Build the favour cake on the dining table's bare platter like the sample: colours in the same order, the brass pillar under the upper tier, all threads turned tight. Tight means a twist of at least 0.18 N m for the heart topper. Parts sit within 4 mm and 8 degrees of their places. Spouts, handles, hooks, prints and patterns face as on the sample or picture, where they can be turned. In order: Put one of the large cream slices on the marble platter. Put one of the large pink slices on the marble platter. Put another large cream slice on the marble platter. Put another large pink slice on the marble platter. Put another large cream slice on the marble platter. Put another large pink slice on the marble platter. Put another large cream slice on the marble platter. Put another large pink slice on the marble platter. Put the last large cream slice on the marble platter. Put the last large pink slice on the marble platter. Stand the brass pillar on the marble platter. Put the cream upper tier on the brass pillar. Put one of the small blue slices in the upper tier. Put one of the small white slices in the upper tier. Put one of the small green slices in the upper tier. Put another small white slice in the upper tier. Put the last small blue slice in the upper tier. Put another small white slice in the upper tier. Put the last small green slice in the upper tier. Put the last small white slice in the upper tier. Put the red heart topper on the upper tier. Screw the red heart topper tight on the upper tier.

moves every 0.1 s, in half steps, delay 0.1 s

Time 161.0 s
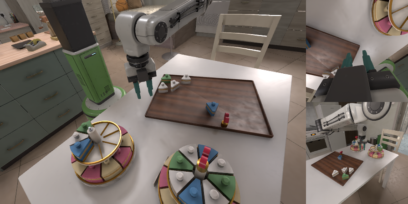C541 R486583360500600500402500481034e543508418

R565522583500534500500
R559524589500534500500
R554524593501534498500e497456603
R548522594501532498500e488460605
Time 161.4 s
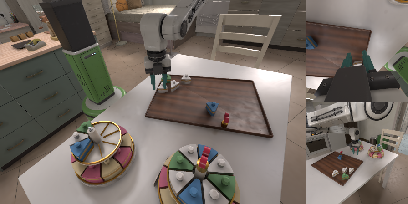C541 R497588376500600500400500503034e544502436

R547522596500532500500e468488625
R547524596500534500500e447516642
R547526596500534500500e431524641
R544528589500532500500e431514620
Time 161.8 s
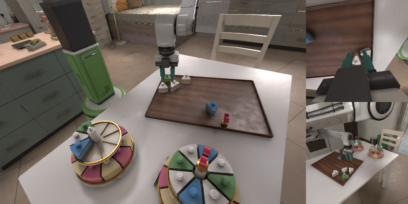C541 R508593397500600500404500527034e537498463

R539528579501528498500e439508592
R530526560501522498500e451510563
R518524538500512500500e470508535
R510518518500506500500e487506513
